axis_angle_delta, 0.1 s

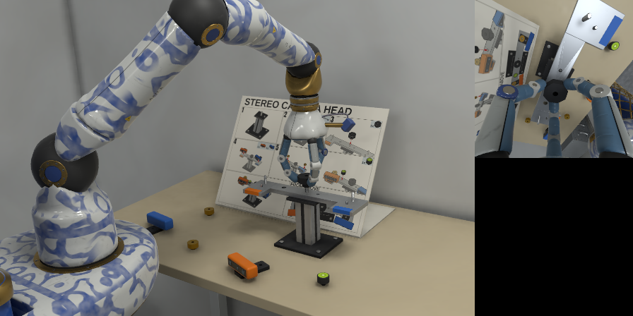R 515 -203 159, 0 0 -100, -99 15 0, 33, tips 0 -23 146, 22 13 146, -21 12 146. Base. Camera -533 -855 603, 74 60 -30, 61 -79 -7

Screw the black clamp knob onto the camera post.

position: 0.0 0.0 -0.3; gripper: 1.8; thumb: 0.0 0.7 -0.3; index: -1.2 -0.6 -0.5; middle: 1.0 -0.5 -0.4
